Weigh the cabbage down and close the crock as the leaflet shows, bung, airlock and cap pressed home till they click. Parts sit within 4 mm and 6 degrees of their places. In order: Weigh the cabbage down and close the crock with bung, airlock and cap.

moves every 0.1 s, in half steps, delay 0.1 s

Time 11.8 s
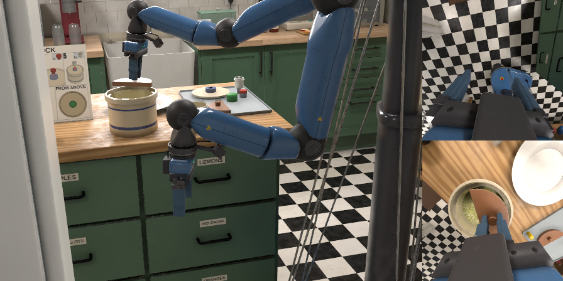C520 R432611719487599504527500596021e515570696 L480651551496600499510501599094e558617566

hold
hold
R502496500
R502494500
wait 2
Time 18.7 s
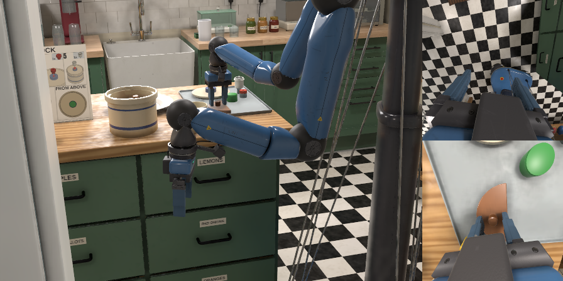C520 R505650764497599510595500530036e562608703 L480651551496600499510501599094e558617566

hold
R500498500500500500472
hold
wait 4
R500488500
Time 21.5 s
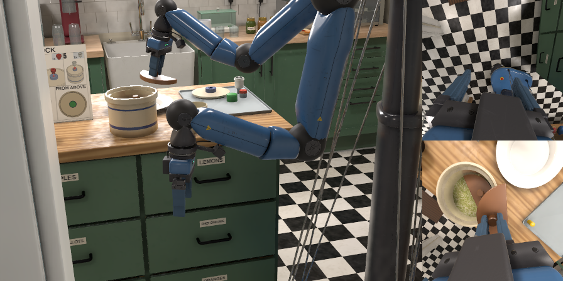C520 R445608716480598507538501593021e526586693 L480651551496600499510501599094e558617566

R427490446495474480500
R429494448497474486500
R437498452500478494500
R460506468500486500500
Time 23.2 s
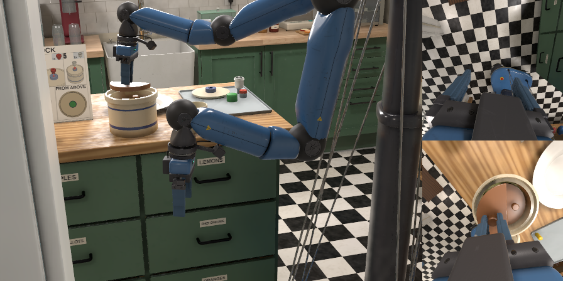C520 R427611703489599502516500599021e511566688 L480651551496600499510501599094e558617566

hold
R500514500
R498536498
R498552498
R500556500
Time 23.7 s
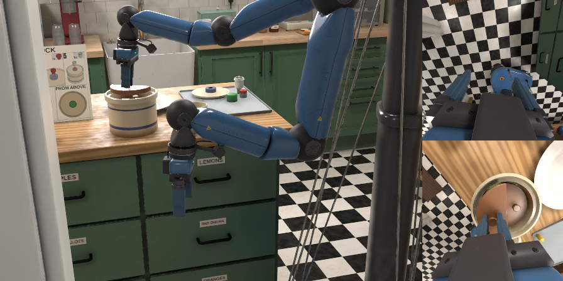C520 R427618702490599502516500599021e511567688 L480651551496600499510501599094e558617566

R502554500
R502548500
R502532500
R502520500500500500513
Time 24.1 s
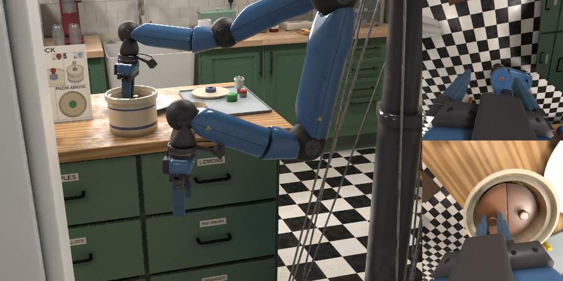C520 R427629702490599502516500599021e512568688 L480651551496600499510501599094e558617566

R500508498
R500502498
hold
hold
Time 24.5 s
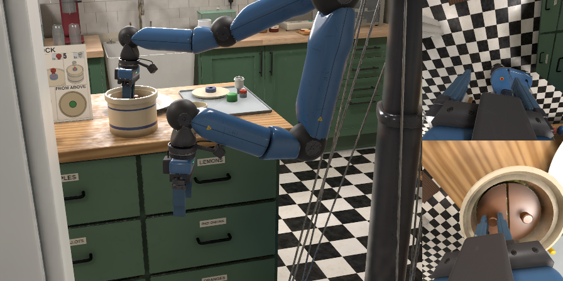C520 R427630702490599502516500599034e511567688 L480651551496600499510501599094e558617566

hold
hold
hold
R502482500
R502460500
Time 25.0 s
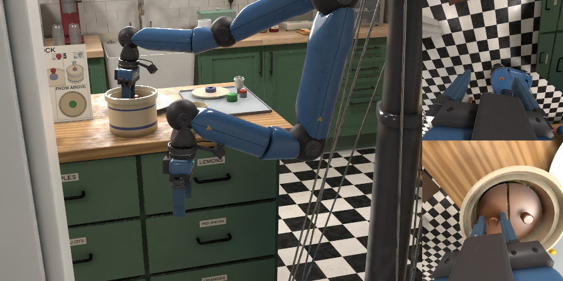C520 R427629702490599502516500599034e512567688 L480651551496600499510501599094e558617566

R500438500500502500500
R502424504500504500532
R513432521500506502500
R527452542500508502500
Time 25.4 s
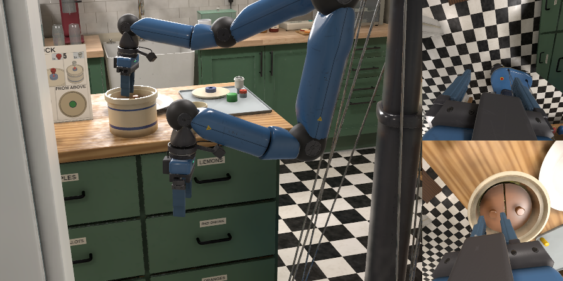C520 R427616703489599502518500598034e512568689 L480651551496600499510501599094e558617566

R542478566500512502500
R551498581500516504500
R556508589500516504500
R556508589500516504500
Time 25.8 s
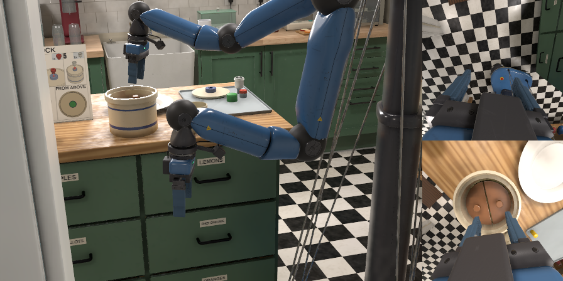C520 R436612718486599504528500596067e520577696 L480651551496600499510501599094e558617566

R555510587502516504500
R557510587502516504500
R555510587502516504500
R555510587502516504500
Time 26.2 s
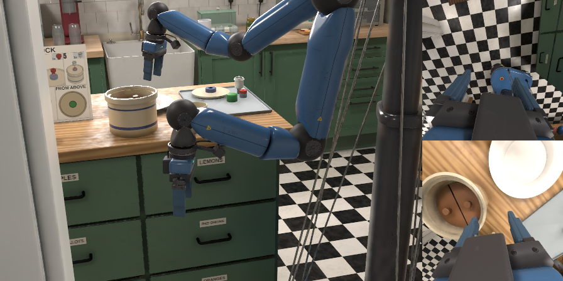C520 R449614738484598506539501592066e528584704 L480651551496600499510501599094e558617566

R556510589502516504500
R556512589504516504500
R555512587504516502500
R555512587502518504500
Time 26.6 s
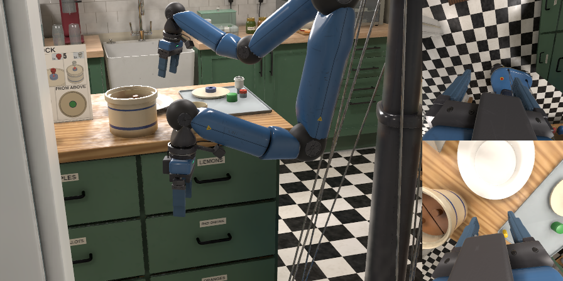C520 R461617757482598510550500586066e535587712 L480651551496600499510501599094e558617566

R555510587502518504500
R555510587504516504500
R556510589504516504500
R555510587504516504500
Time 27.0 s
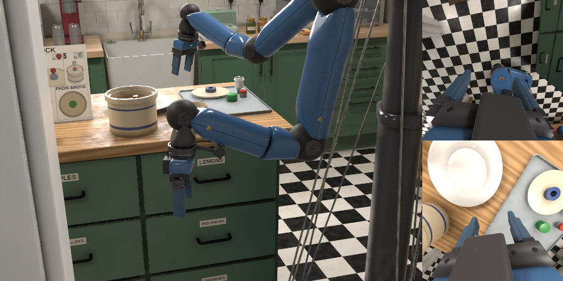C520 R474620779480597515562500578066e542588719 L480651551496600499510501599094e558617566

R555510587504516504500
R555510587504516504500
R555510587504516502500
R553512587504516502500
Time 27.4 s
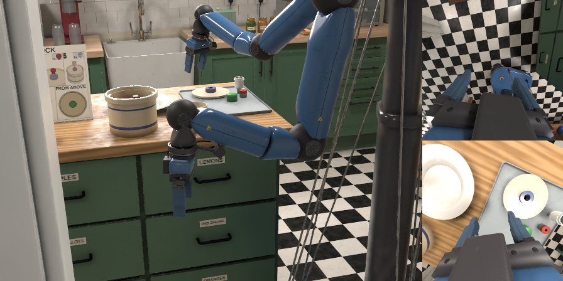C520 R485622796480596519570500571066e547585727 L480651551496600499510501599094e558617566

R553522585504516504500
R551534577504516504500
R540552560504514502500
R525564541504512502500
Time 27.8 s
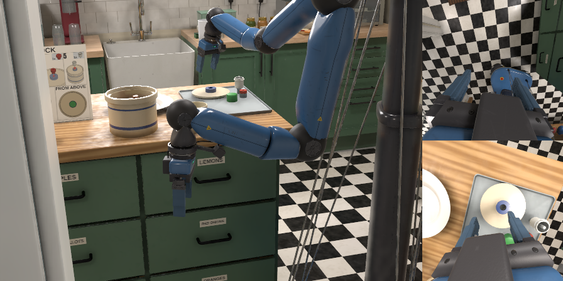C520 R497630816481595525579500561066e552581735 L480651551496600499510501599094e558617566

R511558519
R502538506
R500518500
hold
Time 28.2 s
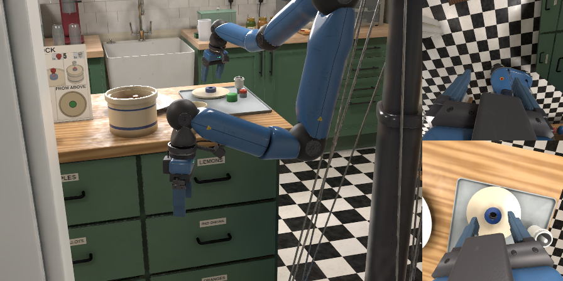C520 R498639819481595526581500559066e552581736 L480651551496600499510501599094e558617566

hold
hold
hold
hold
R498502498
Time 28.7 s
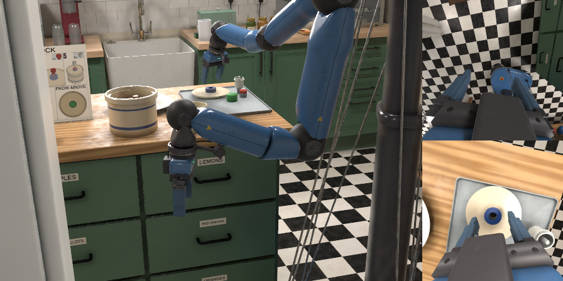C520 R498639818481595526581500559066e552581736 L480651551496600499510501599094e558617566

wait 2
R500498500
hold
R500502500
R500516500500502500500
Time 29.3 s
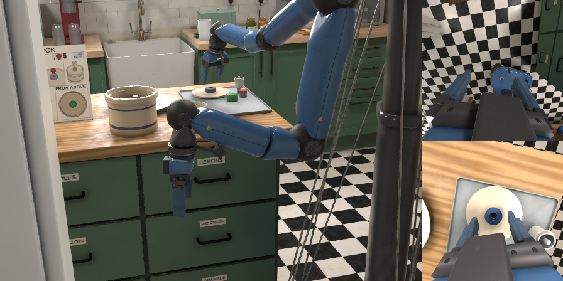C520 R498640818481595526581500559066e552581736 L480651551496600499510501599094e558617566

R500528500
R500534498
R500534498
R500526500
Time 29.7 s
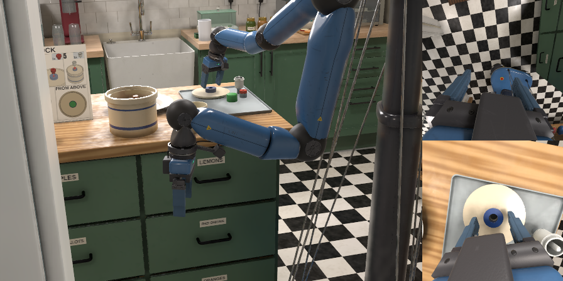C520 R498647818481595526581500558066e552580736 L480651551496600499510501599094e558617566

R500516500500500500460
R502510500500500500460
R502504500500500500460
hold
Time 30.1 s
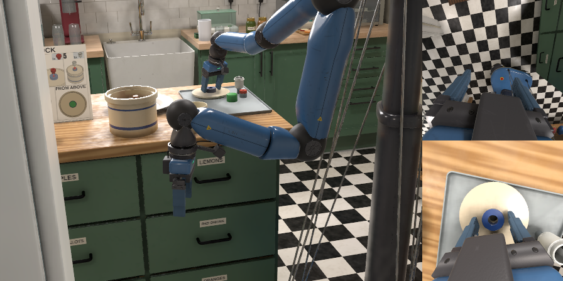C520 R498650818481595526581500558046e551579737 L480651551496600499510501599094e558617566

R500498500500500500460
R500498500500500500490
R500498500500500500490
R500498500500500500490
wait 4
R500486500
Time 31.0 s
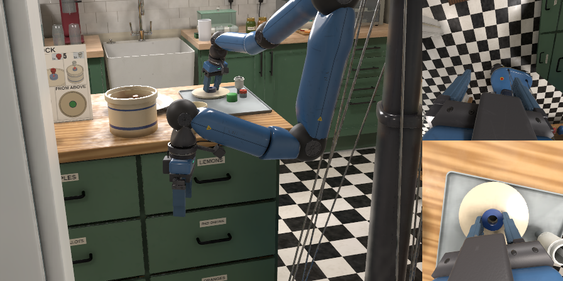C520 R498650818481595526581500558044e551579737 L480651551496600499510501599094e558617566

R500472500
R498444500
R500418496
R495402488500496502500
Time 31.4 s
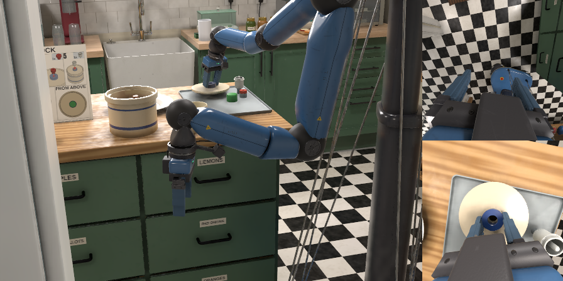C520 R497640818482595526581500558044e552581735 L480651551496600499510501599094e558617566

R489396479500492502500
R473410458502488500500
R458430438502482500500
R447454421500480500500
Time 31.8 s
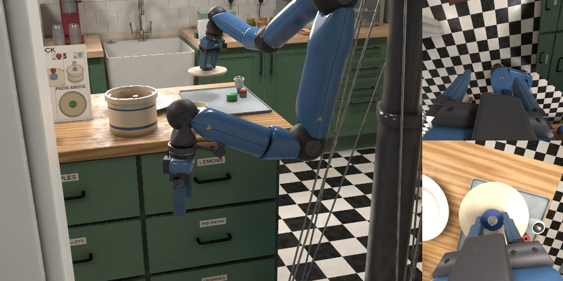C520 R492622810479595524575500566044e550583732 L480651551496600499510501599094e558617566

R443468413500480502500
R442478409500480502500
R442476411500480500500
R442476411500480500500
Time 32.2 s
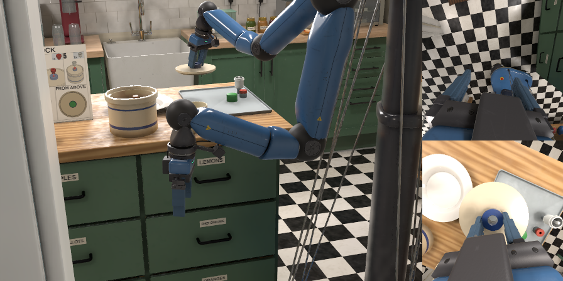C520 R480617791476595521565500576044e546588723 L480651551496600499510501599094e558617566

R442476411500480502500
R444478409500480502500
R444476409500480500500
R442476411500480500500
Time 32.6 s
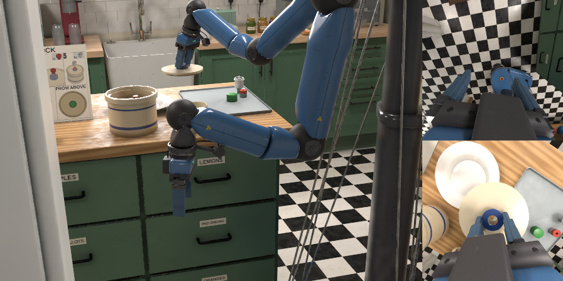C520 R466612769472595516551500586044e541590715 L480651551496600499510501599094e558617566

R443476413500480500500
R445478413500480502500
R444478411500480502500
R444482411500482500500
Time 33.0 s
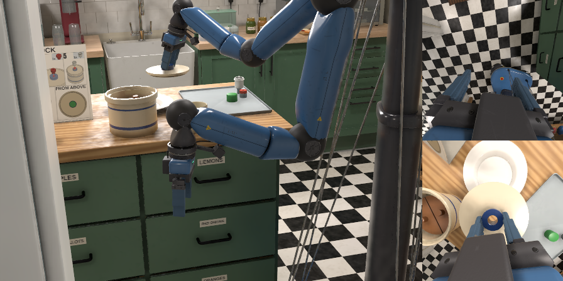C520 R453609749470595512537500593044e534589708 L480651551496600499510501599094e558617566

R446484411500482500500
R446486411500480502500
R444486411500480502500
R444488411500480500500
